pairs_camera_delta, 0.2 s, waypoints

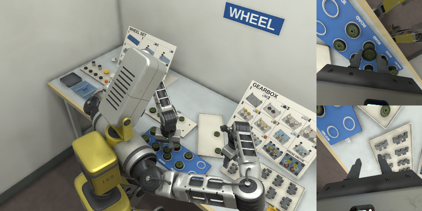R 312 244 1095, 0 73 68, 78 -43 46, 48. L 44 206 1200, 0 73 68, -99 -9 10, 39. Base. Camera 1045, 0 -73 -68

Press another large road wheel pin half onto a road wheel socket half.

R: position x=+0 y=+0 z=+0 | L: position x=+0 y=+8 z=+6 rotation rx=-0.2 ry=+0.1 rz=-0.1 grip=-10
